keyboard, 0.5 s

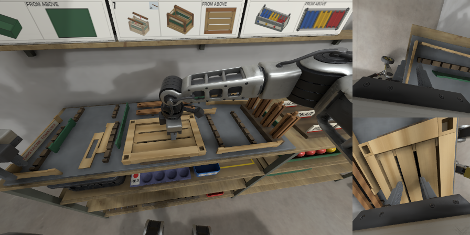R -14 371 298, -2 99 15, 13 15 -98, 46. L -470 350 138, -19 98 -2, -11 0 99, 29. Base. Camera 425, 0 70 71, 100 0 0

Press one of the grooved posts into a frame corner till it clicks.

R> d57 r42 w21 q11 l5 x3
